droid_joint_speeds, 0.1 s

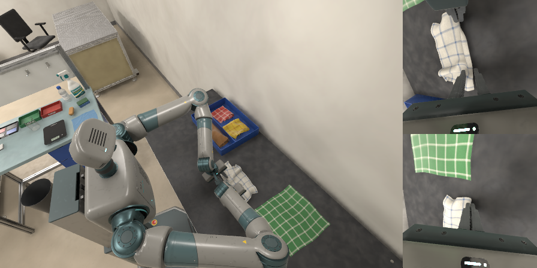R joints 87 30 -120 124 44 -68 9, 539 -106 25, 39 8 -92, -90 -16 -39, 2. L joints 90 15 -120 123 55 -77 38, 499 45 37, 34 6 -94, -92 -17 -34, 25. Torso joints 751. Base. Camera 320 -497 1150, 12 63 -77, 93 -35 -13

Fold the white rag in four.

[0.00, 0.00, 0.00, 0.00, 0.00, 0.00, 0.00, 1.00, 0.18, 0.24, 0.13, -0.11, 0.64, 0.26, -0.55, 0.76, 0.000, 0.000, 0.000, 0.00]
